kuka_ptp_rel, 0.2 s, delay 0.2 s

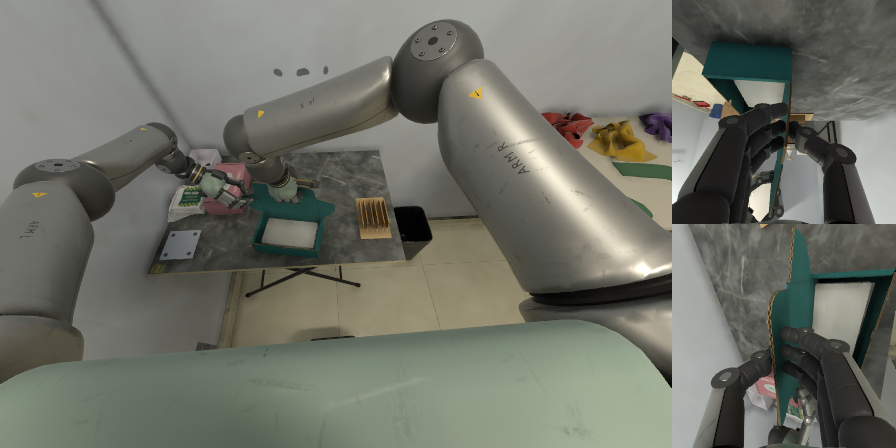R joints 105 -11 -116 82 -70 -10 12, 589 93 239, 47 -7 -88, -87 14 -48, 0, tips 0 -12 144, 23 5 145, 0 4 146, -23 3 145. L joints 81 30 -112 35 -64 61 -89, 636 261 155, -9 -70 -71, 99 -16 4, 0, tips 0 11 143, 23 -4 145, 0 -4 146, -23 -4 146. Torso joints 780. Camera 127 -3 753, 54 -4 -84, -8 -100 0

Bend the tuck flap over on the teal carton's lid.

R: PTP_REL {A1 -0.99, A2 -3.36, A3 -2.22, A4 2.24, A5 -2.68, A6 -6.00, A7 6.88}
L: PTP_REL {A1 0.00, A2 -0.20, A3 -0.33, A4 -0.27, A5 0.19, A6 0.32, A7 0.12}
